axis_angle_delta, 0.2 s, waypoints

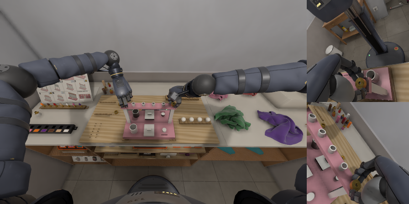R 488 -108 1043, 0 0 -100, 90 44 0, 21, tips 15 29 124, 24 64 125, 6 65 125, -10 41 66, -21 39 60. L 492 162 1043, 0 0 -100, 90 44 0, 21, tips 15 -28 124, 24 -63 126, 6 -64 125, -10 -40 66, -21 -39 60. Base. Head 0 48. Camera 129 0 1454, 67 0 -74, 0 -100 0

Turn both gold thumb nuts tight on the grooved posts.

right position: 0.0 -0.1 0.0; gripper: 0.5; thumb: 0.0 0.5 -0.1; index: -0.1 -0.2 0.0; middle: 0.0 -0.3 -0.1; ring: 0.0 0.0 -0.1; little: 0.0 0.0 0.0
left position: 0.0 -0.1 0.0; gripper: 1.7; thumb: 0.0 -0.4 0.0; index: 0.0 0.1 0.0; middle: 0.0 0.1 0.0; ring: 0.0 0.0 0.0; little: 0.0 0.0 0.0
